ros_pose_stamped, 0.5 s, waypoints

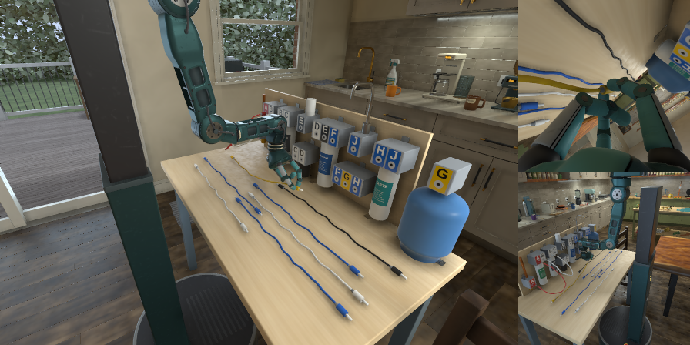R 412 -101 87, 12 -68 -72, 22 -69 69, 22, tips 0 29 107, 12 7 152, -12 7 152. Base. Camera -134 -735 579, 47 75 -46, 85 -53 0
pose: {position: {x: 0.4119, y: -0.1011, z: 0.0868}, orientation: {x: 0.919, y: 0.128, z: 0.015, w: 0.373}}
gripper: {position: 0.0219}
thumb: {thumb_x: 0.0000, thumb_y: 0.0292, thumb_z: 0.1068}
index: {index_x: 0.0125, index_y: 0.0072, index_z: 0.1515}
middle: {middle_x: -0.0122, middle_y: 0.0071, middle_z: 0.1517}
base: {forward: 0.0000, left: 0.0000, turn_left: 0.000}

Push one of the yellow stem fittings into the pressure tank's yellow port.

pose: {position: {x: 0.4383, y: -0.2759, z: 0.1789}, orientation: {x: 0.822, y: 0.417, z: 0.034, w: 0.386}}
gripper: {position: 0.0070}
index: {index_x: -0.0044, index_y: -0.0026, index_z: 0.1415}
middle: {middle_x: 0.0055, middle_y: -0.0048, middle_z: 0.1397}
base: {forward: 0.0002, left: 0.0000, turn_left: -0.001}
